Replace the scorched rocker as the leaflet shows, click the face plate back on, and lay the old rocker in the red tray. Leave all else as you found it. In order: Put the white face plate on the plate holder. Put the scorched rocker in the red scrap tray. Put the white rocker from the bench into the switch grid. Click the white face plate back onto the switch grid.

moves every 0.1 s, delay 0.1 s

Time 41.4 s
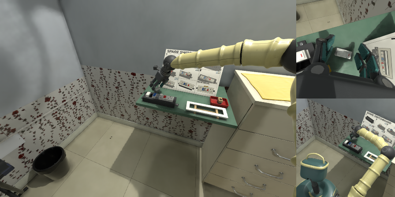C535 R513607436471587541581500558066e610522328

R500499500500500500460
R500500500500500500460
R500500500500500500460
R500500500500500500460
R499500500500500500490
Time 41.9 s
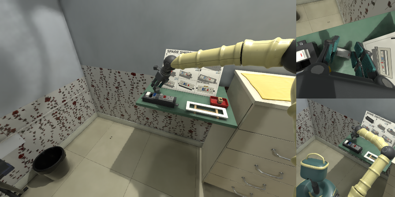C535 R513607436471587541581500558043e610522328

R499500500500500500490
R500500500500500500490
R500500500
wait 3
R500488500
R499474499
R498463496500499500500
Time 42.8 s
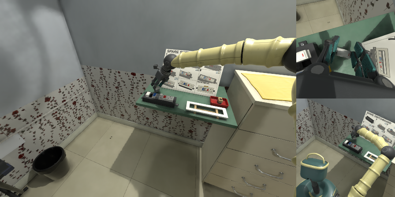C535 R513604436471587541581500558043e610522327

R496461493500496500500
R493471486500490500500
R490483479500485500500
R488493474500483500500e513506496
R486498472500482500500
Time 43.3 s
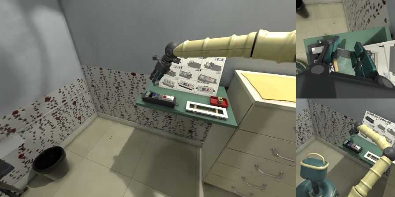C535 R509588428465587536570500571043e614519324

R486500471500481500500
R487501472499481500500
R488501475499483500500
R489502478500485500500
R492508484500489500500
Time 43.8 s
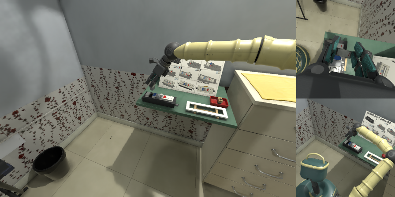C535 R503588414455587522543500590043e620525323

R496513490499493500500
R498513496
R499509499
R499504500
hold
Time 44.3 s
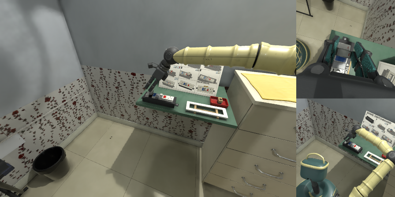C535 R501594410453587517535500594043e622529325

hold
hold
R501503499
R501507499
R501509499
R500509500500499500500
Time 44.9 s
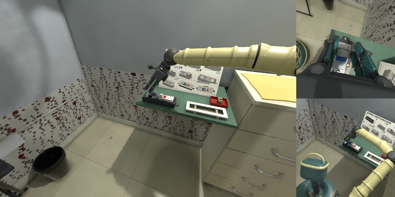C535 R501595410453587517535500594043e622530325

R499508500
R500508500
hold
hold
R500500500
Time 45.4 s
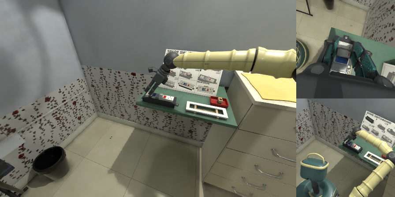C535 R501600410453587517534500594043e622532325

hold
hold
R500505500
R500510500
R501514500
R501515500
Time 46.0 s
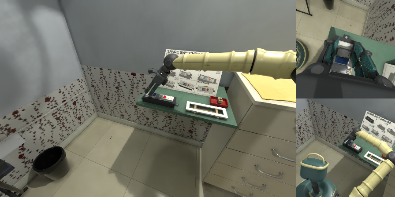C535 R501602410453587517534500594043e622533326

R501516499
R500516500
hold
R501513500
hold
hold
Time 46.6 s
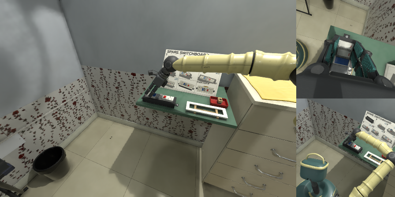C535 R501604410453586517534500594043e623534327

R501509500
R501505500
R501503500
R501501500500500500519
R501500500
hold
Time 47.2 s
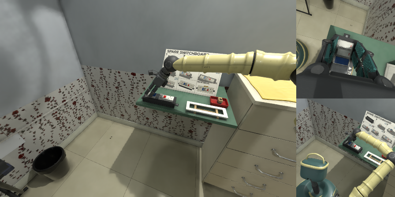C535 R501604410453586517534500594059e623534326

hold
hold
hold
R500488499
R503476498500500499540
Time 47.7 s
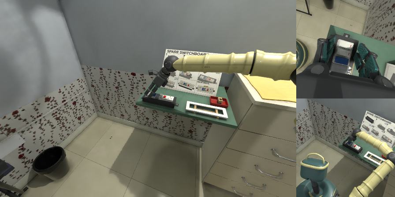C535 R501603410453586517534500594062e623534326

R516474493499500497540
R530479488498500494539
R543488484497500492500e519486477
R550496481496500491500
R551502479496500491500
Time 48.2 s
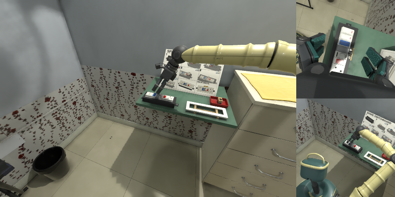C535 R517593404461591515534499594104e629528318

R552503480496500491500
R552503480496500490500
R553502480496500490500
R552502480496500490500
R553502480495500490500
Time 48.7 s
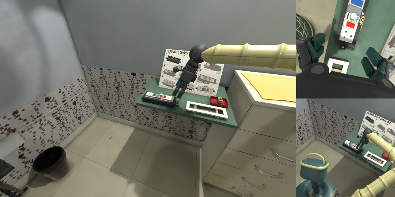C535 R546594393476597509535499594104e643526304

R552503480495500490500
R551503481496500489500
R550503481496500490500
R548504482496500491500
R537511486497500492500
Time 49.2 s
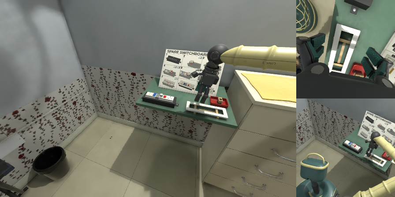C535 R574595383493600503535500594104e654527290

R524517491498500494500
R511516495
R502510498
R500505500
hold
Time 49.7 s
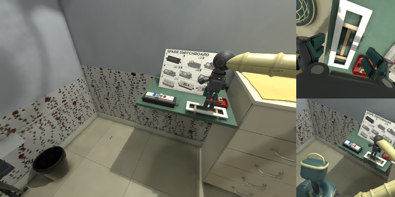C535 R583601380500600500535500594104e658530285

hold
hold
R498511500
R498523500500499500500
R499527500
R499523500
